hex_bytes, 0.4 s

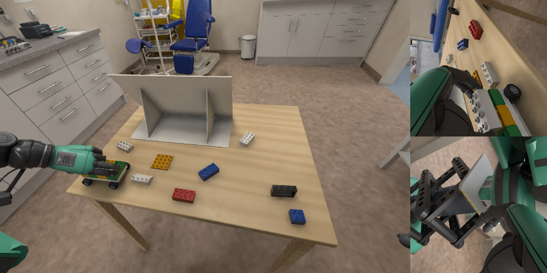R 212 250 26, -43 88 21, -44 0 -90, 76, tips 15 1 124, 24 92 125, 6 92 125, -10 40 66, -21 39 60. L -344 416 330, 10 84 53, -98 0 18, 58, tips 14 -12 124, 23 -85 126, 6 -85 125, -10 -42 56, -22 -42 51. Base. Head 20 32. Camera 490, -5 68 74, 100 7 0

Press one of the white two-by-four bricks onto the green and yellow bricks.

8008008008008008003538008008008008008008008008008008008008008008007E48067D38008008008DE800800800800800800800800800800800800800800800800800800800800
